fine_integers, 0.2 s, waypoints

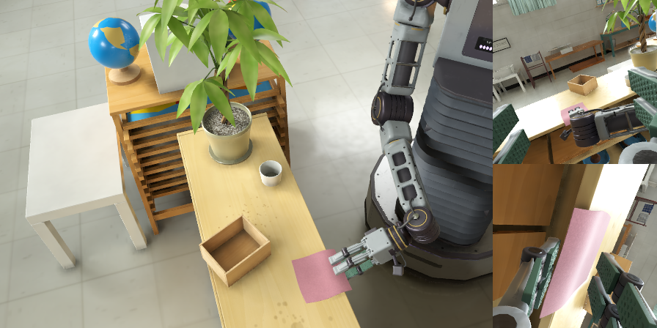R 689 -184 14, 62 -63 -47, 34 -33 88, 44. L 441 95 308, 52 -85 -12, -85 -52 0, 112. Camera 1299 -29 1136, -54 -38 -75, -50 86 -7
68908,-18385,1408,19322,8085,4698,4434,44090,9493,30758,17085,-9600,15189,11200

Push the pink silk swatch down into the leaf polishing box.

68881,-18358,1460,19313,8036,4775,436,44098,9510,30752,17082,-9612,15198,11200
